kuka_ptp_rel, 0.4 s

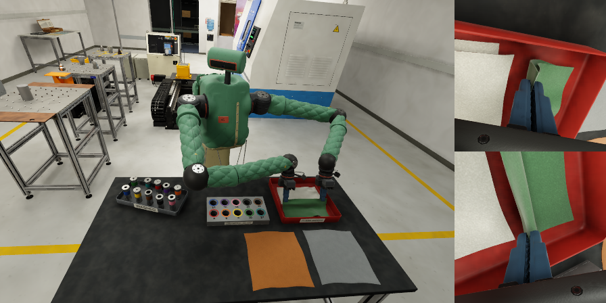R joints 81 12 -95 109 58 -95 22, 653 163 903, 37 -10 -92, 90 -23 38, 2. L joints 76 71 -88 121 65 -65 -50, 707 368 905, 37 -10 -92, 89 -23 38, 2. Torso joints 675. Base. Camera 1300 -472 1747, -77 32 -56, 34 94 7

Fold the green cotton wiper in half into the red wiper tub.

R: PTP_REL {A1 -0.30, A2 -1.51, A3 -2.60, A4 1.74, A5 -4.57, A6 -1.94, A7 3.59}
R: GRIP(1.4)
L: PTP_REL {A1 -2.59, A2 2.61, A3 -0.37, A4 2.72, A5 -5.59, A6 5.04, A7 2.69}
L: GRIP(2.6)
